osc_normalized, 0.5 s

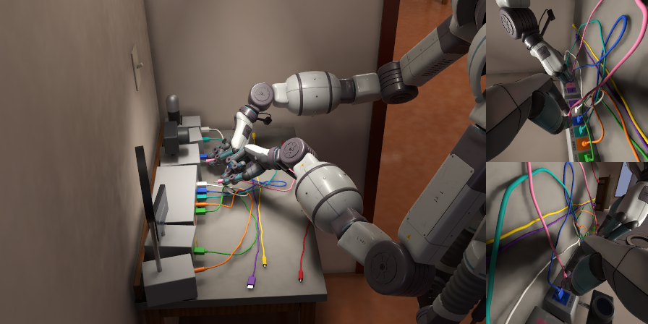R 773 -186 45, 82 17 -55, -32 93 -18, 0, tips 20 45 153, 24 70 155, 9 55 80. L 690 -40 86, 78 32 -53, -44 89 -11, 0, tips 19 -44 153, 24 -70 155, 9 -55 83. Base. Camera 327 1274 1084, 19 -80 -57, -98 -21 -4

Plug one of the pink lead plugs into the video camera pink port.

[0.025, 0.012, 0.002, 0.000, 0.000, 0.000, 1.00, 0.000, 0.000, 0.000, 0.000, 0.000, 0.000, 0.000, 0.000, 0.000, 0.000, 0.000, 0.000, 0.000, 0.000, 0.000, 1.00, 0.000, 0.000, 0.000, 0.000, 0.000, 0.000, 0.000, 0.000, 0.000, 0.000, 0.000, 0.000]
